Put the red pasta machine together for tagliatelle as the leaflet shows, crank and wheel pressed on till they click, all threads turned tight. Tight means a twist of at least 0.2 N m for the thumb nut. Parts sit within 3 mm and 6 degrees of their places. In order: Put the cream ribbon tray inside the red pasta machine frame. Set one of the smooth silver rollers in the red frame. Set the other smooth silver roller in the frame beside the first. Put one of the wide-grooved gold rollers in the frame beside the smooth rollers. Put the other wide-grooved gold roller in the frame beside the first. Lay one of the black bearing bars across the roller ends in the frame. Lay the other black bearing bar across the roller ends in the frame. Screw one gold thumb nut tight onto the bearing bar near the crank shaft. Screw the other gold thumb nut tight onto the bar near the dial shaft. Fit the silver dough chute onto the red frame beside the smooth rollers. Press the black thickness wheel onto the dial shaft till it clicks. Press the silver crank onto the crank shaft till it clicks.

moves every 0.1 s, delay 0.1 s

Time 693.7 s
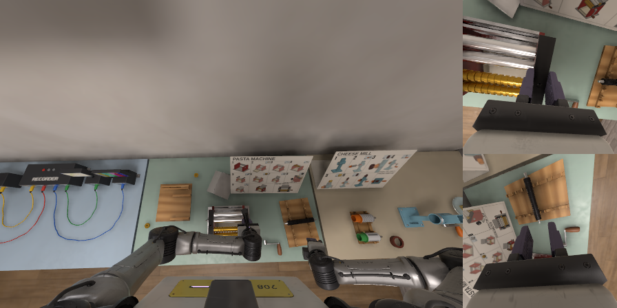C569 R587695217528592527501528404031e641607214 L518711239498592540600501502023e437658224 E500569

L500511500
L500510500
hold
L500502500
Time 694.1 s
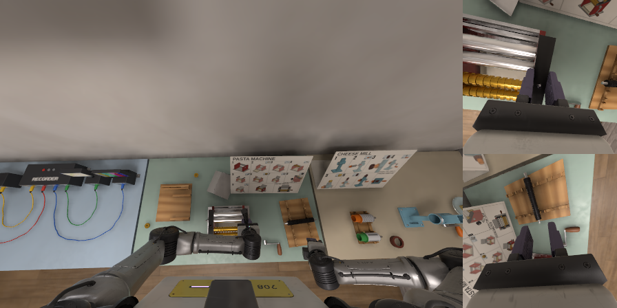C569 R587695217528592527501528404031e641607214 L518715239498592540600501502023e438658224 E500569

hold
hold
L500502500501500500513
hold
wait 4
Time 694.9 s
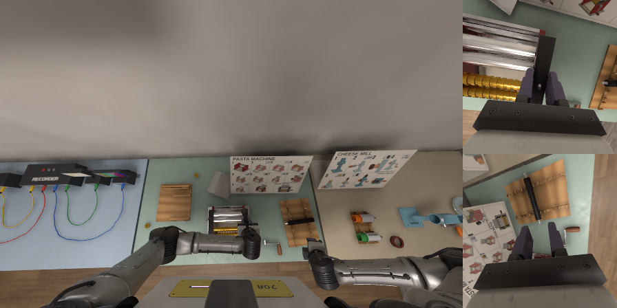C569 R587695217528592527501528404031e641607214 L518715239499592540600501502033e438659224 E500569

L500499500500500500500
hold
hold
hold
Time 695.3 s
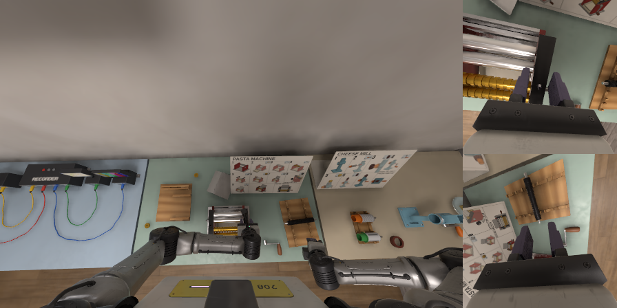C569 R587695217528592527501528404031e641607214 L518715239499592540600501502036e438658224 E500569

L500487494
L499475491500499500514
L490477499499492497500
L479486513497484493500
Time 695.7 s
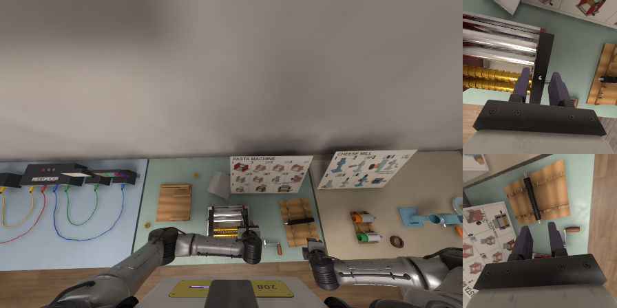C569 R588695217528592527501528404031e641607214 L516707237499592539600499507036e435659223 E500569

L468494526496477491500
L462499534495472489500
L460502537495470489500
L459504537495469490500
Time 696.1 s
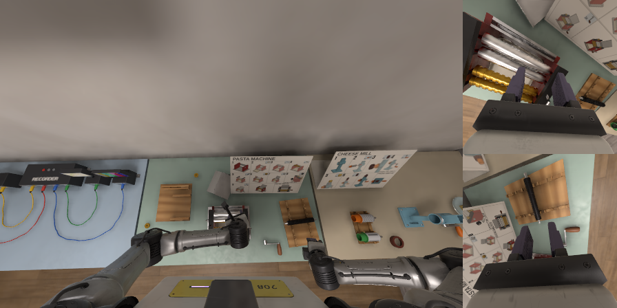C569 R587695217528592527501528404031e641607214 L501706251499595532588486545050e421657221 E500569

L459504537495469491500
L460505537495469491500
L460506536495469492500
L460507536495469493500
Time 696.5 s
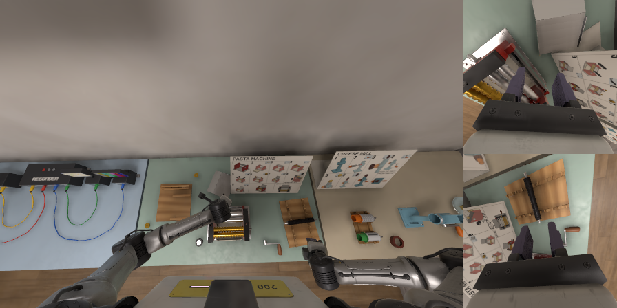C569 R587695217528592527501528404031e642607214 L481709269499598522549481585050e411655219 E500569

L460508537495468493500
L460509536495468494500
L461511535495469495500
L461513536495469495500
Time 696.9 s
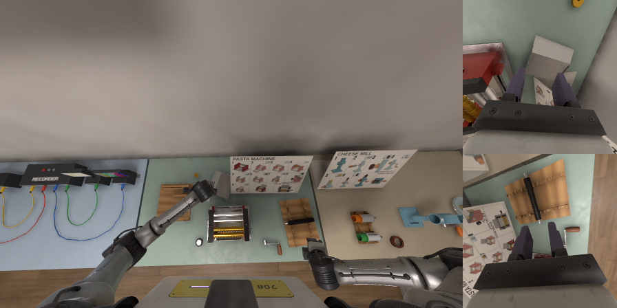C569 R587695217528592527501528404031e641607214 L465713283499599514508486599050e408653220 E500569

L462515535495468496500
L462518534494468497500
L464523533494468498500
L468527530495469499500
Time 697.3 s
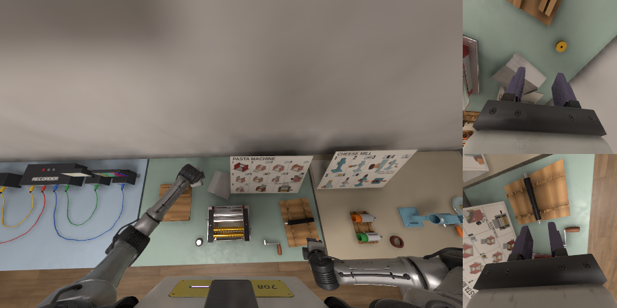C569 R587695217528592527501528404031e641607214 L447722301500600504454497589050e412653227 E500569

L475527522496474499500
L484523514497481500500
L492513507499490500500
hold
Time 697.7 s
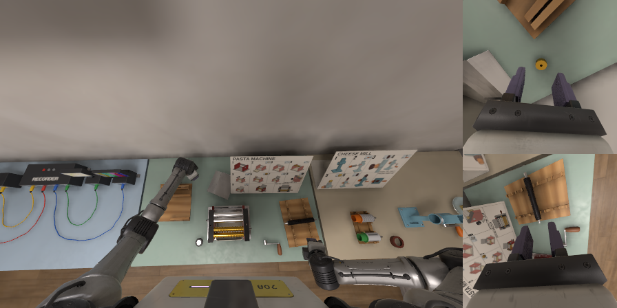C569 R587695217528592527501528404031e641607214 L441730306500600500434500575050e418653234 E500569

L500500500
hold
hold
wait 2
L503512503
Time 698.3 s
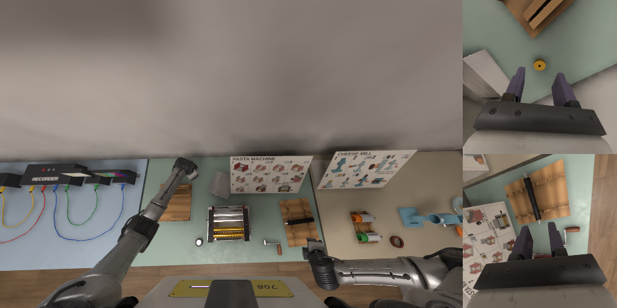C569 R587695217528592527501528404031e641607214 L441730306500600500434500575050e418653234 E500569

L505523505
L505524505499500500500
L502520502
L500517502
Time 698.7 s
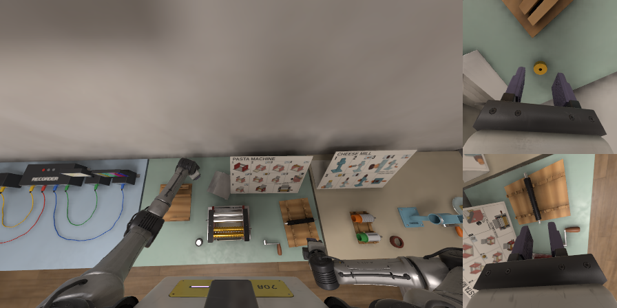C569 R587695217528592527501528404031e641607214 L443739308500600499434501575050e424652240 E500569

L501516501
L501515501
L500514500
L500509500
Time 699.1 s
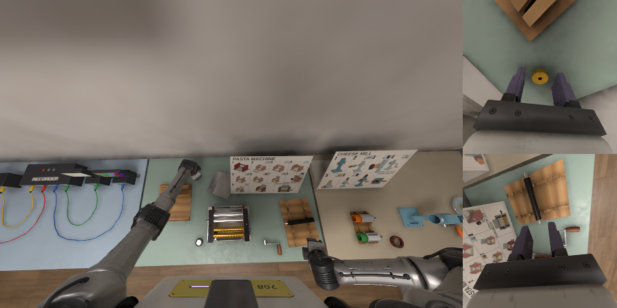C569 R587695217528592527501528404031e641607214 L443746308500600499434501575050e429651245 E500569

hold
hold
L500500500500500500460
L499500500500500500460
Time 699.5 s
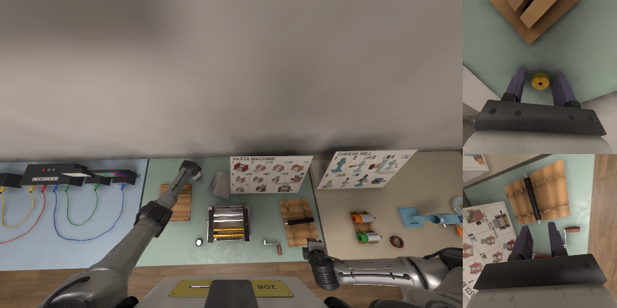C569 R587695217528592527501528404031e641607214 L443748308500600499434500575050e430651246 E500569

L500500500500500500460
L500500500500500500460
L500500500500500500463
hold
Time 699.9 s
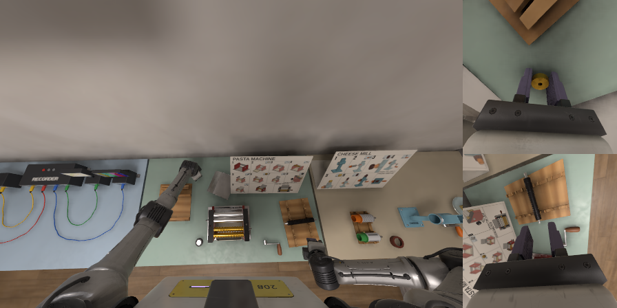C569 R587695217528592527501528404031e641607214 L443748308500600499434500575026e430651246 E500569

hold
hold
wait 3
Le494497503
Le490495506
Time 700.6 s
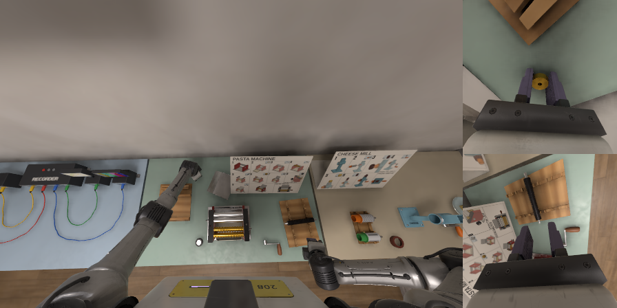C569 R587695217528592527501528404031e641607214 L443748308500600499434500575026e429650246 E500569

Le489495507
L500500500e490495507
Le491494507
Le492494508
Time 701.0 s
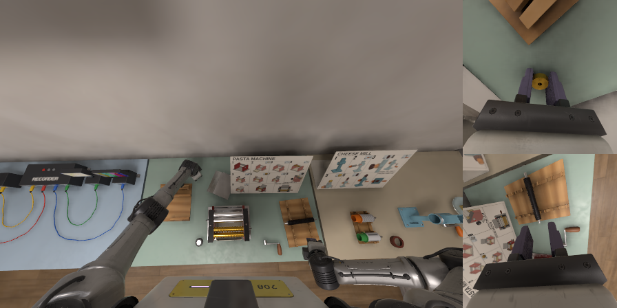C569 R587695217528592527501528404031e641607214 L443748308500600500434500575026e425648249 E500569

Le492493508
L500498500e490494507
L500486499e479495499
L502475497500497500500
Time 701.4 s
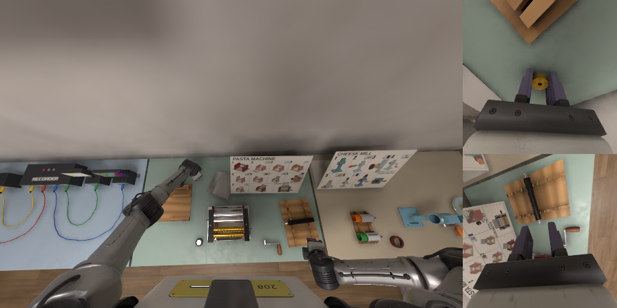C569 R588695217528592527501528404031e641607214 L443745308500600500434500575026e419645252 E500569

L511474488500487500500
L524479478500476500500
L531482472500469500500
L532483471500466500500
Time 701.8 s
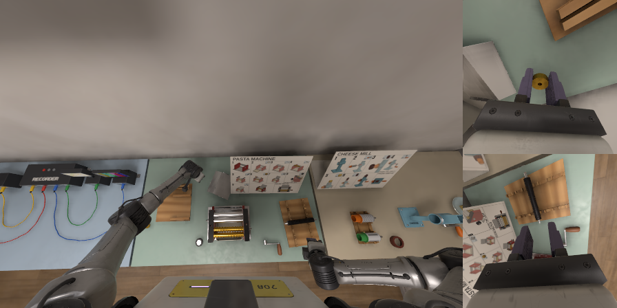C569 R587696217528592527501528404031e641607214 L452735300500600500414500551026e411648242 E500569

L532483470500465500500
L533482469500465499500
L532482470500465499500
L531482471500465500500
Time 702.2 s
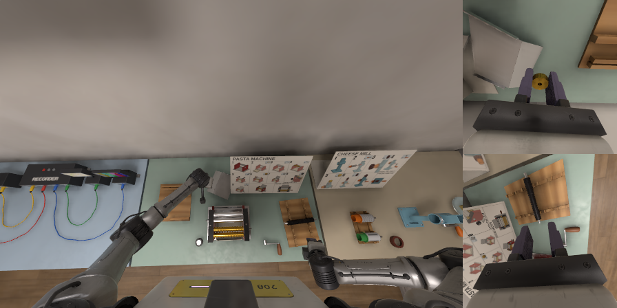C569 R587696217528592527501528404031e641607214 L465727286501600500400501501026e414653229 E500569

L532482471499465500500e519511471
L532482470499466500500e522511471
L532482470500466500500e526510468
L532483469500465501500e530509465
